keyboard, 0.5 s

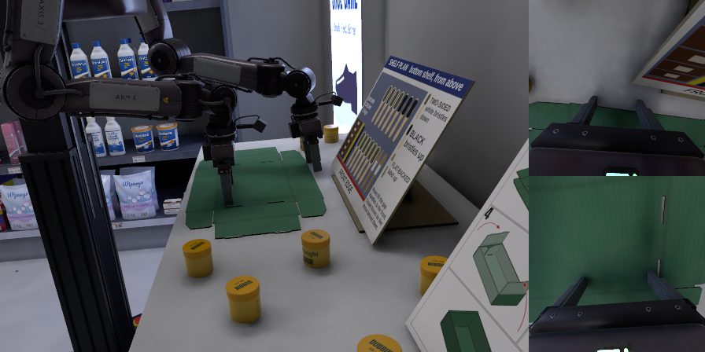R -114 374 957, 0 100 0, 6 0 -100, 110. L 96 374 1099, 11 99 -3, 14 -4 -99, 70. Base. Camera 389, -3 34 94, 100 8 0

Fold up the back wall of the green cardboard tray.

R> d1 L> a9 r1 s2 i2 j1
